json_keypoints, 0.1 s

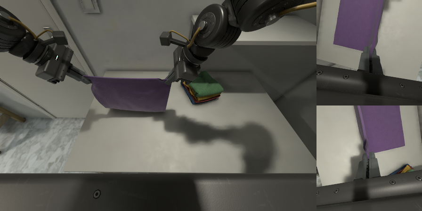R 440 -39 286, 22 41 -88, 97 0 24, 3. L 443 262 288, 23 -41 -88, -97 0 -25, 3. Base. Head 0 54. Camera 123 0 573, 58 0 -81, 0 -100 0
{"right": {"points": [413.7, -88.0, 392.2, 429.4, -38.7, 283.4, 451.5, -38.8, 288.9]}, "left": {"points": [415.2, 311.1, 393.9, 431.6, 262.4, 284.9, 453.7, 262.3, 290.6]}, "base": [0.0, 0.0, 0.000], "head": [0.000, 0.951]}

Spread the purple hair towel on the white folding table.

{"right": {"points": [401.2, -85.8, 368.1, 407.4, -38.4, 257.5, 429.7, -38.4, 261.0]}, "left": {"points": [403.7, 312.3, 368.1, 410.0, 263.6, 258.1, 431.6, 263.5, 261.5]}, "head": [-0.001, 0.949]}
